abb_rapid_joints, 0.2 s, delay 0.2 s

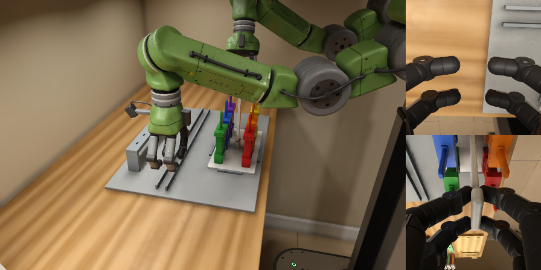R joints -16 -28 71 79 146 151 -35, 400 6 220, -4 44 -90, -100 -4 2, 1, tips 18 -6 146, 18 11 146, -18 11 146, -18 -8 146. L joints 13 -5 59 56 126 140 -157, 512 298 139, 0 0 -100, 0 -100 0, 24, tips 19 20 130, 18 -20 130, -18 -20 131, -18 20 131. Torso joints 836. Base. Camera 297 865 549, 21 -85 -49, -97 -24 0
T_ROB_R: MoveAbsJ [-15.9,-27.8,70.7,79.3,145.5,150.8,-35.2], vmax, fine, tool0;
T_ROB_R: g_MoveTo 0.9;
T_ROB_R: Set_thumb [18.3,-5.5,145.6];
T_ROB_R: Set_index [18.4,11.4,145.8];
T_ROB_R: Set_middle [-18.4,11.1,146.0];
T_ROB_R: Set_ring [-18.4,-7.9,145.6];
T_ROB_L: MoveAbsJ [13.1,-5.3,58.7,55.9,125.9,140.4,-157.2], vmax, fine, tool0;
T_ROB_L: g_MoveTo 23.9;
T_ROB_L: Set_thumb [18.8,20.0,130.1];
T_ROB_L: Set_index [18.4,-20.0,130.4];
T_ROB_L: Set_middle [-18.4,-20.2,130.8];
T_ROB_L: Set_ring [-18.4,20.3,130.5];
Set_torso [836.5];
Set_base [0.0,0.0,0.0];

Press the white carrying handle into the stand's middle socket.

T_ROB_R: MoveAbsJ [-15.8,-27.6,69.2,80.0,146.6,149.4,-34.4], vmax, fine, tool0;
T_ROB_R: g_MoveTo 0.0;
T_ROB_R: Set_thumb [18.3,23.1,126.1];
T_ROB_R: Set_index [18.4,-31.4,114.1];
T_ROB_R: Set_middle [-18.4,-32.5,113.8];
T_ROB_R: Set_ring [-18.4,32.5,115.2];
T_ROB_L: Set_index [18.4,-20.3,129.9];
T_ROB_L: Set_middle [-18.4,-20.9,130.6];
T_ROB_L: Set_ring [-18.4,20.5,130.5];
Set_base [0.0,-0.1,0.0];
